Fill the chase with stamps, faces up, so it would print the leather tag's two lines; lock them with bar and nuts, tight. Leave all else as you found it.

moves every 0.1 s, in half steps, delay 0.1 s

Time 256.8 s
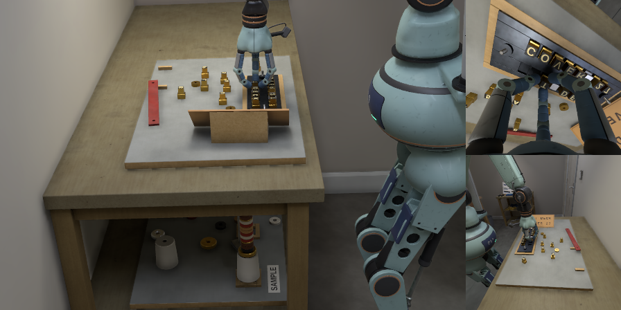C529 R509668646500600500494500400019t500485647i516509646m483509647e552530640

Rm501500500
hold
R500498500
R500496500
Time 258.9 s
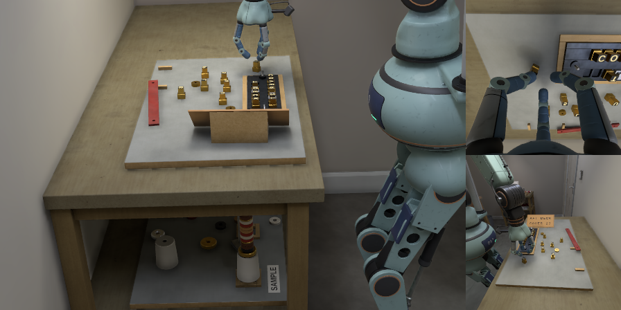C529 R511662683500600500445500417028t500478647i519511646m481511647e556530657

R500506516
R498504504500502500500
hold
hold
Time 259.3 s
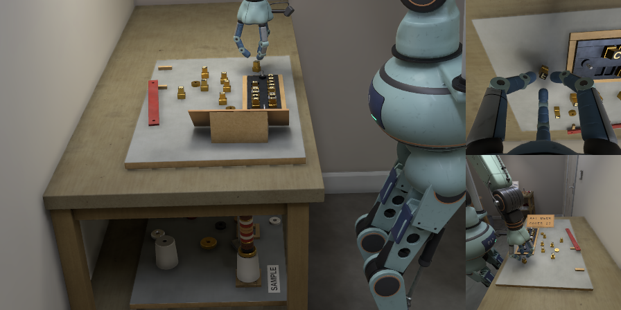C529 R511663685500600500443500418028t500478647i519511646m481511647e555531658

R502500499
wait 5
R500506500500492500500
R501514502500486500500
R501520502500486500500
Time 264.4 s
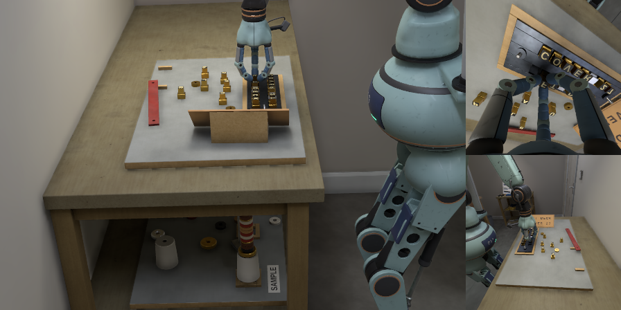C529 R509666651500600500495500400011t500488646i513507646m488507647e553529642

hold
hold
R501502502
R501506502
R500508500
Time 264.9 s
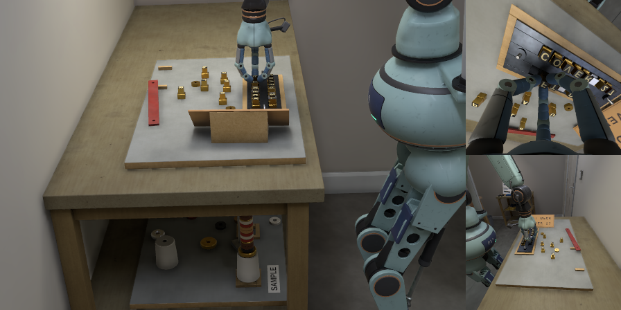C529 R509667651500600500495500400011t500488646i513507646m488507647e553529642

R500506500
R500506500
hold
Rt500502499i492499497
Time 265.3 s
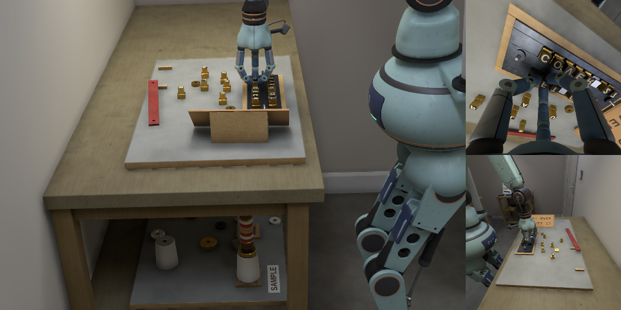C529 R509668651500600500495500400011t500488646i513507646m488507647e552530642

hold
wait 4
Rt500501500i496499499m504499498
Rt500501500i499500500m501500500
Rt500498500i502501500m498501500
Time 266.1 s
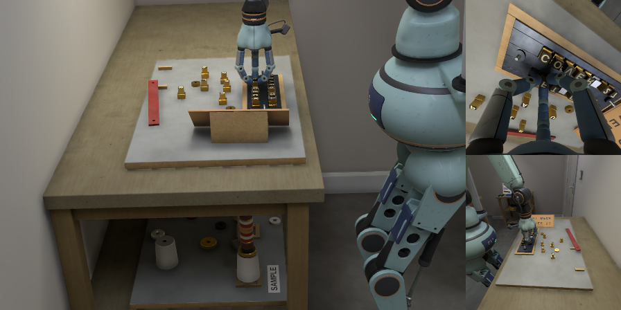C529 R509668651500600500495500400012t500488646i513507647m488507647e552530642

Rt500496500i504502500m497502500
hold
Rt500497500
Rt500498500i500501500m499501500
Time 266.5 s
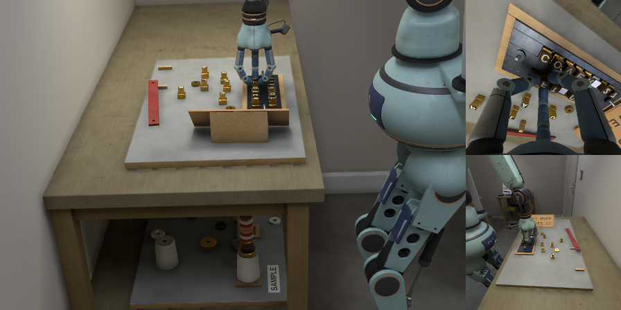C529 R509668651500600500495500400019t500484646i517509647m485509647e552530642

Rt500498500
hold
R500498500
R500496500
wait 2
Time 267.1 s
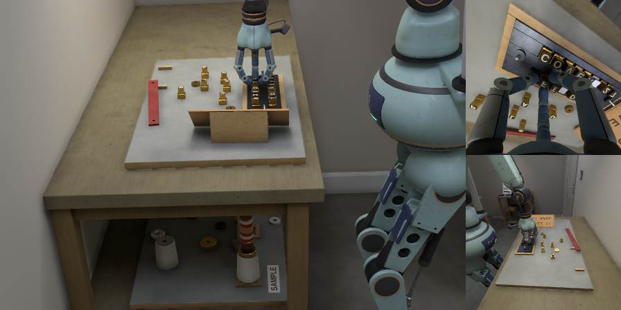C529 R509667651500600500495500400021t500482646i517510647m484509647e552530642

hold
R500496500
R500490500
R500482500
R498476501
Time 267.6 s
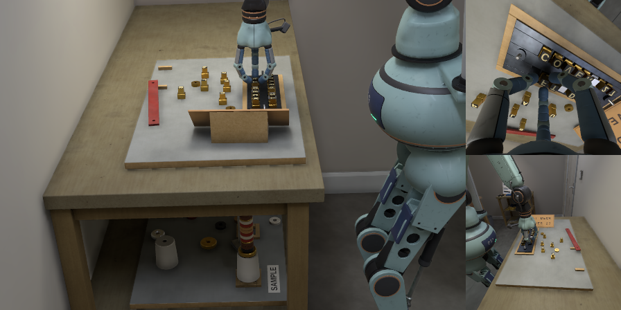C529 R509666651500600500495500400021t500482646i517510647m484509647e554528642

R493478501
R483484501t500497501i502501500m497501500
R461492503
R441498507t500497500
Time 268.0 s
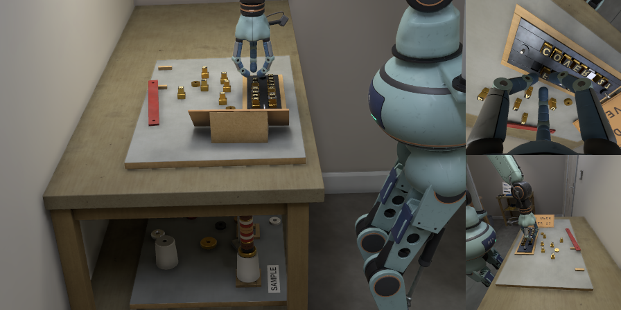C529 R507662651500600500495500400022t500482646i517510647m484510647e555527642

R432504509
R434506508500498500500
R450506505
R471506503
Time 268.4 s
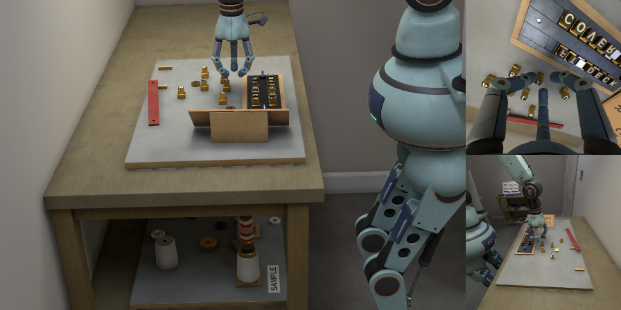C529 R492662653500600500496500400027t500479646i518511647m481510647e547534643

R488504502
hold
R500502500
hold
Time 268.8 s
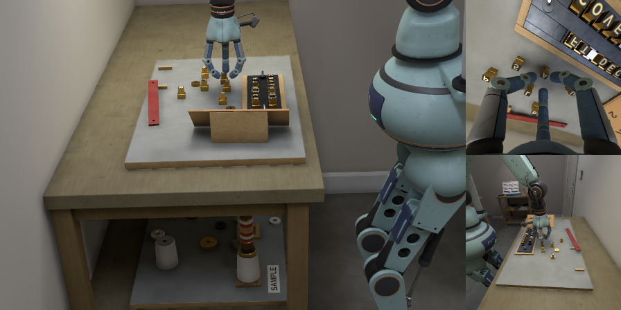C529 R490663654500600500496500400027t500479646i518511647m481510647e546535643

hold
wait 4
R500506500500502500500
R503512500500504500500
R503518500
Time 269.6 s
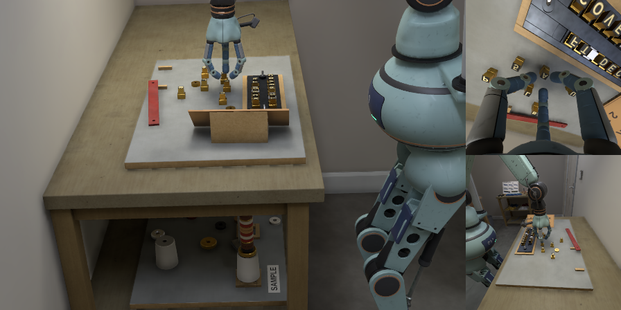C529 R490664654500600500495500400027t500479646i518511647m481510647e545535643

R502522499500502500500
R502520499
R500516500t500505500i495497500m505497500
R500510500
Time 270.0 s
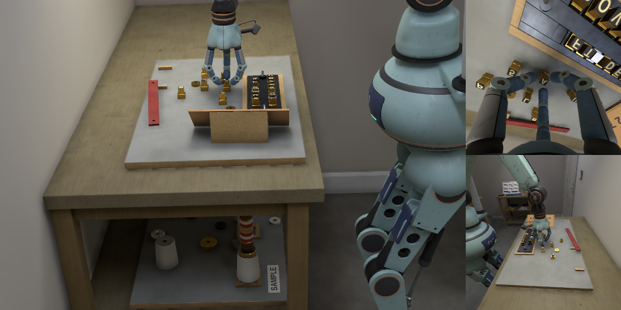C529 R490668653500600500494500400027t500479646i518511647m481510647e543538643

R500506500m505497500
Rt500505500i495497499m505497499
Rt500504500i495497499m505497499
Rt500504500i499500499m501500499
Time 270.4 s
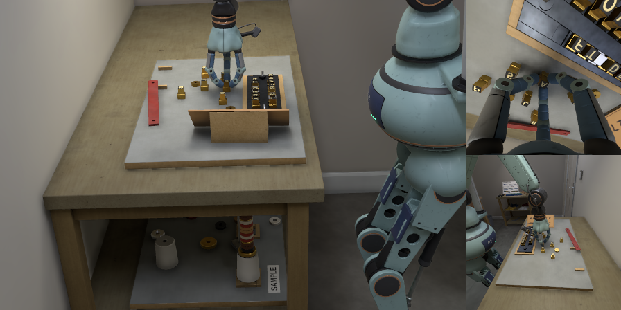C529 R490670653500600500494500400016t500484646i514508647m486507647e542538644

Rt500501500i498499499m502500499
Rt500504498i493497497m507497497
Ri492495496m508496496
R500498500
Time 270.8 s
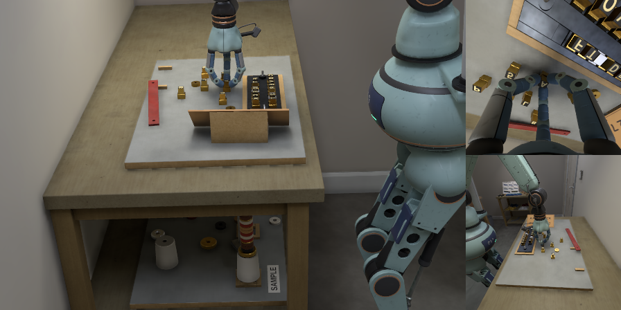C529 R490670653500600500494500400013t500486647i513507647m487507647e542538644

R500490500t500504498
R500480500i492497497
R500466500m507497497
R503454500
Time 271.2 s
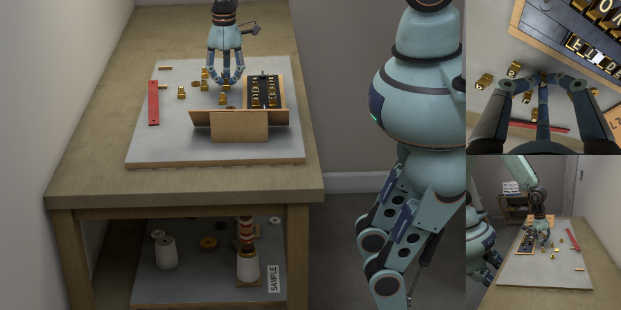C529 R490667653500600500494500400012t500487646i513506647m487506646e545536643

R507456502
R518468503
R538484505499496498500
R558494507500494500500
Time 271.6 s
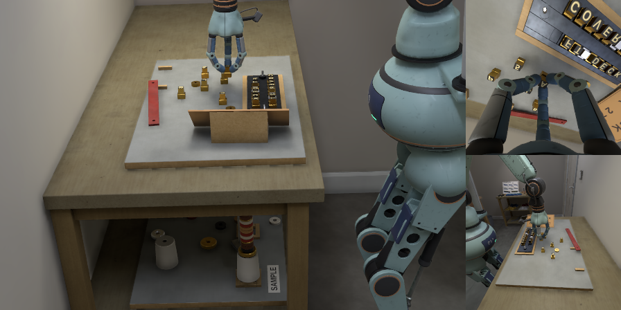C529 R492659654500600500494500400012t500487646i513507647m487507647e549532643

R567502509500494500500
R565504509
R546512506500496500500
R527520504
